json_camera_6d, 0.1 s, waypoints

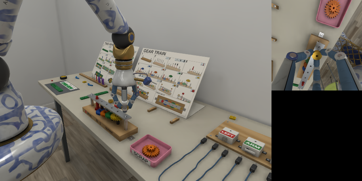R -41 60 655, 0 93 37, -84 20 -50, 21, tips 0 -18 146, 17 10 146, -16 9 146. Base. Camera 415, 1 -93 -37
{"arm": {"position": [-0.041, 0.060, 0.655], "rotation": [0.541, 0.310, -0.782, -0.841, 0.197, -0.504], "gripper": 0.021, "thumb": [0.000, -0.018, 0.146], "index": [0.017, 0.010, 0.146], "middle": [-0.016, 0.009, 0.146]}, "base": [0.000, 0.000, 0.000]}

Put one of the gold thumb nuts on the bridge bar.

{"arm": {"position": [-0.051, 0.064, 0.651], "rotation": [0.585, 0.308, -0.750, -0.811, 0.206, -0.548], "gripper": 0.007, "thumb": [0.000, -0.008, 0.141], "index": [0.003, 0.002, 0.139], "middle": [-0.004, 0.003, 0.140]}, "base": [0.000, 0.000, -0.001]}
